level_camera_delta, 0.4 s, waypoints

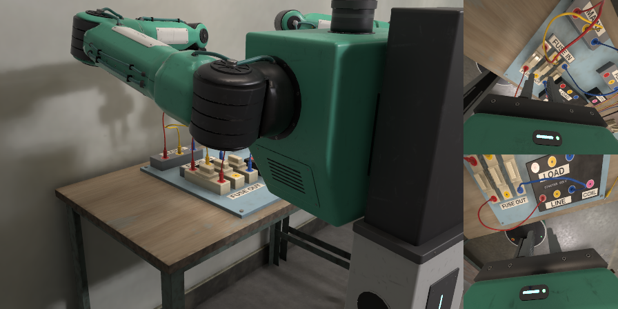R 170 283 1267, 4 100 -5, 76 0 65, 27. L -90 322 1268, 9 100 -2, 20 0 98, 27. Base. Camera 558, 1 34 94, 100 -2 0

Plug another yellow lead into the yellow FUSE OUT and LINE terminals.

R501500500500500500500 L501500500500500500500 B509418505
